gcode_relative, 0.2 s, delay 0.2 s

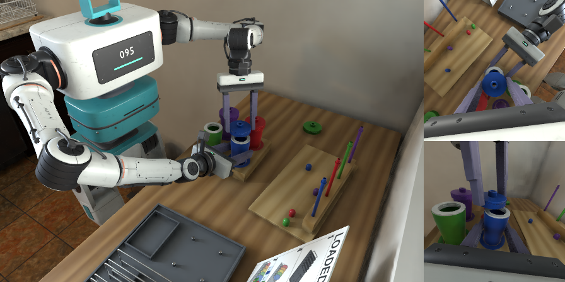R 440 162 924, 6 95 -31, 100 -6 0, 56. L 424 172 1002, 19 -17 -97, -66 -75 0, 68. Base. Camera 855 -512 1578, -49 62 -62, 78 62 1

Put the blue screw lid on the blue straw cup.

T1 G91 G1 X0.0 Y0.0 Z0.0 A0.0 B0.0 C0.0 S46.0
T2 G91 G1 X2.7 Y-2.7 Z-5.5 A0.0 B0.0 C0.0 S58.1
